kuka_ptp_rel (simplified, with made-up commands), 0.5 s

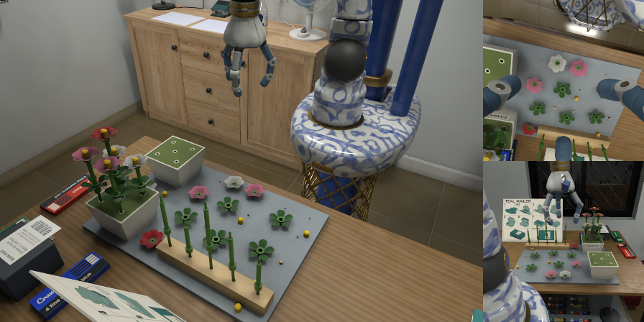R joints -15 -10 -37 119 -7 70 -93, 331 -142 1088, -1 -1 -100, 28 96 -1, 78, tips 0 -53 147, 38 22 147, -38 22 147. Torso joints 522. Base. Camera 968 263 1426, -67 -44 -60, -54 84 -1

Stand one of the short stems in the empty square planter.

PTP_REL {A1 -4.08, A2 15.27, A3 5.27, A4 -8.42, A5 9.50, A6 -3.89, A7 12.84}
GRIP(41.7)
SET_thumb({thumb_x 0.0, thumb_y 18.3, thumb_z -0.9})
SET_index({index_x -10.3, index_y -5.8, index_z -0.9})
SET_middle({middle_x 10.3, middle_y -5.8, middle_z -0.9})
